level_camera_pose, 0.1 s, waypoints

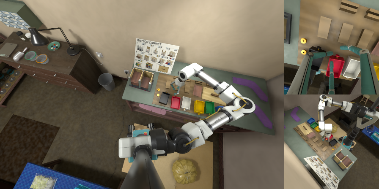R 306 934 402, 0 100 0, 87 0 -49, 41, tips 0 0 197, 35 20 199, -35 20 200. Base. Camera 1030, 0 94 35, 100 0 0
R577733350500600500587500451041t500500500i500500500m500500500 B500500500

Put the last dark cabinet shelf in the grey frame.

R597735357499600496559497420041i501500500
